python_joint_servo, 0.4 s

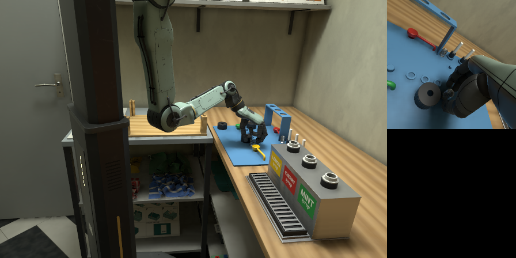R joints -10 0 104 -32 -81 55, 557 -17 41, 3 -3 -100, 69 -72 5, 33, tips 20 30 148, 31 82 150, 8 82 150, -13 48 80. Torso joints 771. Base. Camera -309 -800 533, 53 77 -37, 83 -56 3
arm.servo_j([-0.174, -0.006, 1.823, -0.564, -1.411, 0.954])
arm.gripper.move(0.033)
arm.move_thumb(0.020, 0.030, 0.148)
arm.move_index(0.031, 0.082, 0.150)
arm.move_middle(0.008, 0.082, 0.150)
arm.move_ring(-0.013, 0.048, 0.080)
torso.move(0.771)
base.move(0.000, 0.000, 0.000)

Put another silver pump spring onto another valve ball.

arm.gripper.move(0.021)
arm.move_thumb(0.019, 0.036, 0.148)
arm.move_index(0.031, 0.074, 0.150)
arm.move_middle(0.008, 0.074, 0.150)
arm.move_ring(-0.013, 0.048, 0.079)
